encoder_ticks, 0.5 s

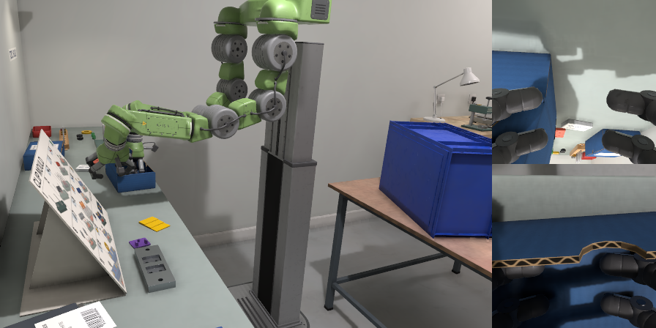R joints -16 -8 46 66 42 -124 -34, 497 -81 -1, 7 0 -100, -6 100 -1, 39, tips 19 -28 128, 18 26 128, -18 29 130, -18 -28 130. L joints 4 5 56 38 76 -116 -132, 590 77 85, 9 -61 -79, 99 14 0, 46, tips 18 31 130, 18 -31 131, -18 -28 130, -18 31 130. Torso joints 822. Base. Camera 683 1350 505, -40 -87 -29, -92 40 5
1864,1961,2568,2799,2529,633,1663,39,19,-28,128,18,26,128,-18,29,130,-18,-28,130,2089,2108,2684,2481,2917,731,542,46,18,31,130,18,-31,131,-18,-28,130,-18,31,130,822,0,0,2048

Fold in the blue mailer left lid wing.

1866,1961,2560,2800,2523,645,1655,44,19,-30,130,18,29,130,-18,29,130,-18,-30,130,2083,2076,2705,2495,2937,713,545,46,18,31,131,18,-32,131,-18,-34,131,-18,31,130,822,0,0,2048
